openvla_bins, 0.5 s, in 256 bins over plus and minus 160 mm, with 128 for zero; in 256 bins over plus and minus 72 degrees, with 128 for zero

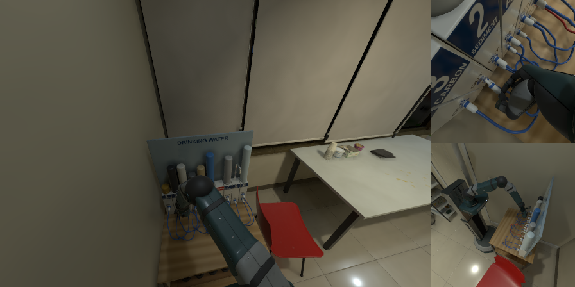R -251 462 940, -74 48 48, 68 49 55, 0, tips 18 39 107, 19 55 108, 7 44 65. Camera 1775, 0 -84 -54

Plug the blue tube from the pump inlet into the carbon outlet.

128 128 130 124 124 118 0 128 128 128 128 128 128 127 128 130
